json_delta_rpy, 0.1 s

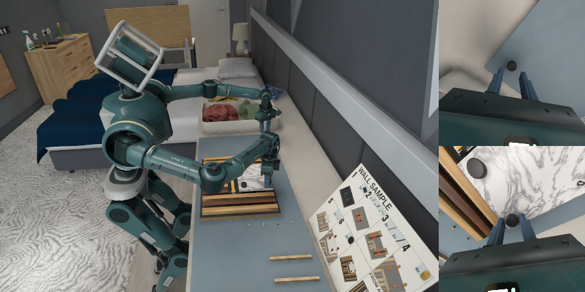R 557 -133 77, 0 0 -100, 30 95 0, 32. L 626 330 70, 0 0 -100, -87 -49 0, 33. Base. Camera 358 -1075 858, 0 85 -53, 100 -4 -5

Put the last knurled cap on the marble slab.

{"right": {"rotation": {"roll": 0.1, "pitch": -0.1, "yaw": 12.6}}}
